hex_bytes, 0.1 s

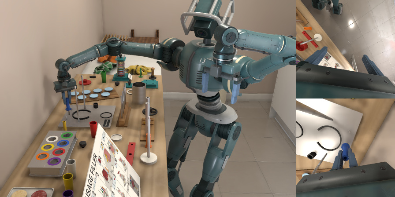R -437 729 1469, 0 100 1, -88 1 -48, 17. L 249 437 945, 0 100 0, 68 0 -73, 110. Base. Camera 826, 0 43 90, 100 -1 0

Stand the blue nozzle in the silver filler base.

7FE7F4819800800800FFF800800800800800800000800800800
